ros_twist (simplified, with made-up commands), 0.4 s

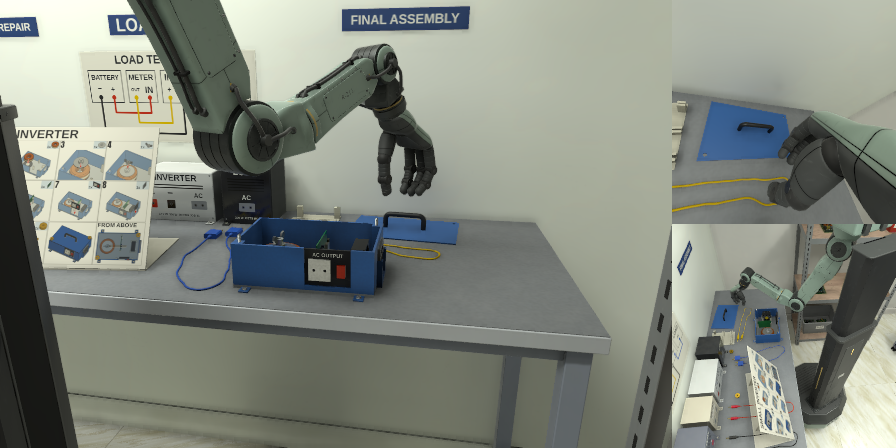R 553 353 136, -12 -6 -99, 90 41 -13, 40, tips 20 26 149, 27 86 150, 6 86 150, -16 86 145. Base. Camera 170 -611 381, 24 92 -30, 97 -25 0

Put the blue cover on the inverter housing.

twist: {linear: {x: 0.101, y: 0.174, z: -0.030}, angular: {x: 0.07, y: -0.11, z: 0.72}}
gripper: {position: 0.034}
thumb: {thumb_x: 0.000, thumb_y: 0.009, thumb_z: -0.001}
index: {index_x: 0.000, index_y: -0.009, index_z: -0.001}
middle: {middle_x: 0.000, middle_y: -0.003, middle_z: 0.000}
ring: {ring_x: 0.000, ring_y: -0.005, ring_z: 0.000}
cmd_vel: {linear: {x: 0.000, y: 0.000}, angular: {z: 0.000}}
